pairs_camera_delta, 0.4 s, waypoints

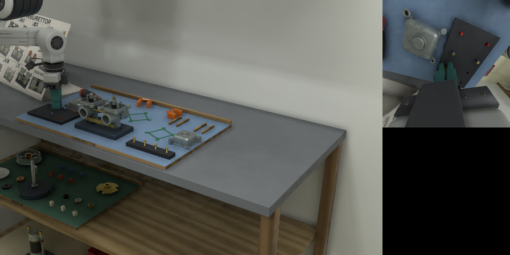R -463 -79 1854, -2 92 39, -4 39 -92, 9. Base. Camera 705, 2 -92 -39

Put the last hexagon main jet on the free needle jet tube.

position x=+1 y=-7 z=-4 rotation rx=+0.3 ry=-0.7 rz=-0.2 grip=-8 | base forward=+0 left=+0 turn_left=+0.0
